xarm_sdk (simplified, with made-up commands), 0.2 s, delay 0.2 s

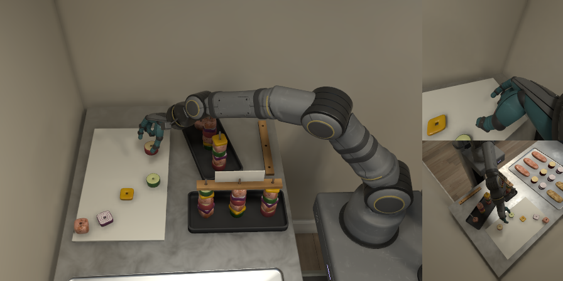R 628 -213 120, 40 30 -86, 59 -81 -1, 32, tips 13 9 104, 13 69 105, 5 37 62. Base. Camera 492 614 1055, -3 -66 -75, -100 3 1
arm.set_servo_cartesian([628.3, -212.6, 119.8, -179.6, -30.1, 35.7])
arm.set_gripper_position(333)
arm.move_thumb(13.0, 8.9, 104.4)
arm.move_index(12.7, 69.5, 105.3)
arm.move_middle(5.5, 36.5, 62.0)
base.move(0.0, 0.0, 0.0)

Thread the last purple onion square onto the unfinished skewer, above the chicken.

arm.set_servo_cartesian([688.3, -106.5, 87.6, -179.9, -30.2, 29.9])
arm.set_gripper_position(331)
arm.move_thumb(12.8, 8.9, 104.4)
arm.move_index(12.9, 69.7, 105.3)
arm.move_middle(5.5, 36.6, 62.1)
base.move(0.0, 0.2, 0.0)
